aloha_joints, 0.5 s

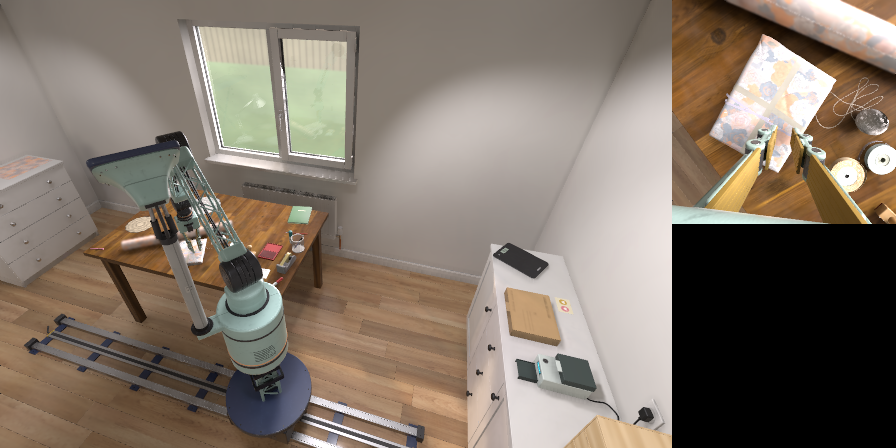R joints -11 50 107 0 23 6, 768 144 64, 0 0 -100, 9 -100 0, 28. Torso joints 156. Base. Camera -1051 132 1438, 70 -38 -60, -48 -88 0
[-0.193, 0.874, 1.863, 0.001, 0.409, 0.106, 0.16, 0.156, 0.000, 0.000, 0.000]

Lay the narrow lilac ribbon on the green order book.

[-0.194, 0.884, 1.864, 0.001, 0.397, 0.108, 0.16, 0.156, 0.000, 0.000, 0.000]
